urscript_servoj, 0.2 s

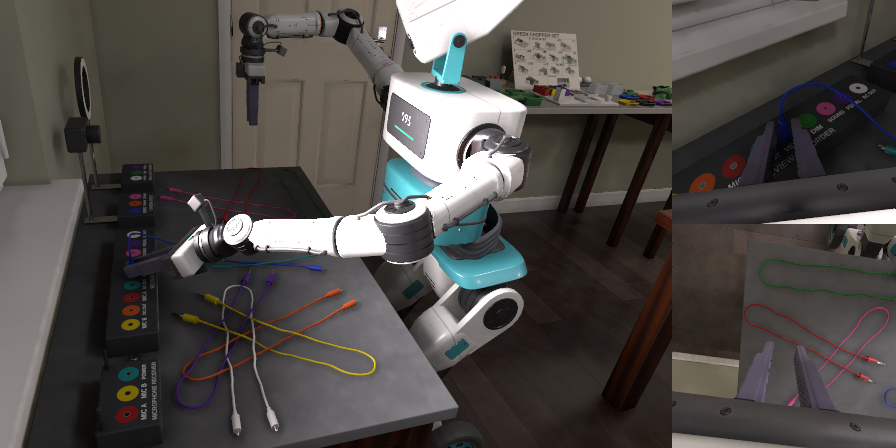R joints -23 119 26 95 -63 88 -163, 420 -439 920, 0 0 -100, 0 100 0, 30. L joints 81 31 -102 74 -142 17 55, 739 88 783, 77 -44 -47, -50 -87 0, 21. Torso joints 218. Base. Camera 668 994 1370, -31 -82 -47, -95 31 9
servoj([-0.3963, 2.0782, 0.4482, 1.6556, -1.1048, 1.5375, -2.8534]) # right
rq_move(196) # right
servoj([1.4213, 0.5440, -1.7782, 1.2929, -2.4855, 0.2936, 0.9624]) # left
rq_move(213) # left
set_torso([0.218])
set_base([0.000, 0.000, 0.0000])

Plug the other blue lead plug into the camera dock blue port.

servoj([-0.3946, 2.0775, 0.4477, 1.6570, -1.1054, 1.5379, -2.8527]) # right
servoj([1.4424, 0.5696, -1.7860, 1.3376, -2.4696, 0.3153, 0.9576]) # left
set_base([0.000, 0.000, 0.0005])
